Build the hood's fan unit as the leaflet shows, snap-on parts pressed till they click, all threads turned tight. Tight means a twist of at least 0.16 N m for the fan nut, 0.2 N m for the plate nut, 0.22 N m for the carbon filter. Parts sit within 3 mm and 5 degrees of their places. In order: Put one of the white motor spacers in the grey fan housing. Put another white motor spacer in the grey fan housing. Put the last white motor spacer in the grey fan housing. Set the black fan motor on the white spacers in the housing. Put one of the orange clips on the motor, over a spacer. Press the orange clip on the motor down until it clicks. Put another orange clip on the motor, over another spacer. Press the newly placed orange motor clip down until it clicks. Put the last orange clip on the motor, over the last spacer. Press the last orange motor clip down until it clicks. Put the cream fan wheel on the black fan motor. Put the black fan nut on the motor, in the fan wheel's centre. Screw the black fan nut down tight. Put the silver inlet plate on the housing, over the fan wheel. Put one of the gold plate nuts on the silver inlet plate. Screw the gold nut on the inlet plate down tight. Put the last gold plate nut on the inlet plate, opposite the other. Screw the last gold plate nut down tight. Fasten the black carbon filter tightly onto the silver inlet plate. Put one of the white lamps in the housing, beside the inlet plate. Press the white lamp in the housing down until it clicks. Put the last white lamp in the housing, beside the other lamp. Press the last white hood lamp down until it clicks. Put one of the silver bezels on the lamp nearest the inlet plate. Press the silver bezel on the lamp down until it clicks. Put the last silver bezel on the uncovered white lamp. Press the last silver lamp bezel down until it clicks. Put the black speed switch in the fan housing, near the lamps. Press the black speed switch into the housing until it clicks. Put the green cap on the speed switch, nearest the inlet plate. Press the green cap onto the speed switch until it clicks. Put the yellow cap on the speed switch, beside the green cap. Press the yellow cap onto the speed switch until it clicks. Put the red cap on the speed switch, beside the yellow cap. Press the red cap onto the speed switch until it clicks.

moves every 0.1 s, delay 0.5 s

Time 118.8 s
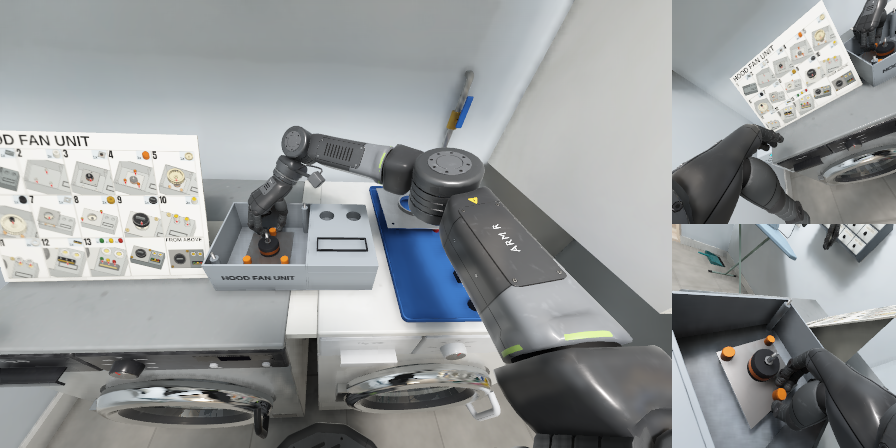C542 R464604353501600499415500447019t515530624i524563625m506564625r490542562l479540557e545550325 L378564256500600500525500403096t515512623i521394624m504394625r487393622l472396602e375561170 E480535

Rt500504500i500494500m500495500
Rt500504500i500496500m500496500
Rt500504500
R502500499t500501499i500498499
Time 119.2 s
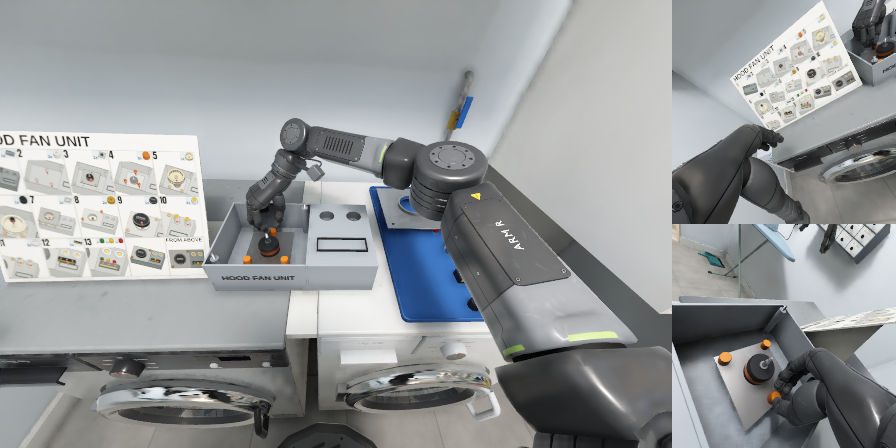C542 R464602353500600499415500447007t515535624i524557626m506557625r490540566l479539560e545548325 L378564256500600500525500403096t515512623i521394624m504394625r487393622l472396602e375562170 E480535

R502501499t501507497i499496498m499496498r500500499l500500499
R502504500t502514495i498493497m499493496r500500497l501500497
R501506500m499493496
R501508500t501510497i498495499m500495498r500500497l501501497
